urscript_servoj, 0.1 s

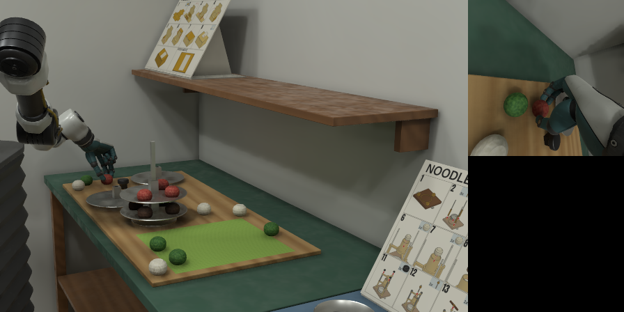R joints 47 -7 34 -43 -55 28, 659 -243 40, -10 -37 -92, 97 -26 0, 30, tips 15 23 124, 23 69 125, 7 68 125, -10 40 64, -21 39 58. Torso joints 388. Base. Camera -1296 -576 540, 98 -4 -22, -4 -100 1
servoj([0.8131, -0.1245, 0.5984, -0.7506, -0.9665, 0.4953])
rq_move(176)
set_thumb([0.015, 0.023, 0.124])
set_index([0.023, 0.069, 0.125])
set_middle([0.007, 0.068, 0.125])
set_ring([-0.010, 0.040, 0.064])
set_little([-0.021, 0.039, 0.058])
set_torso([0.388])
set_base([0.000, 0.000, 0.0000])

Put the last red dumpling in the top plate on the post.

servoj([0.7961, -0.1303, 0.7046, -0.7196, -1.0347, 0.4279])
rq_move(216)
set_thumb([0.016, 0.028, 0.124])
set_index([0.023, 0.065, 0.124])
set_middle([0.006, 0.065, 0.124])
set_ring([-0.010, 0.040, 0.061])
set_little([-0.020, 0.039, 0.056])
set_base([0.000, 0.000, 0.0005])
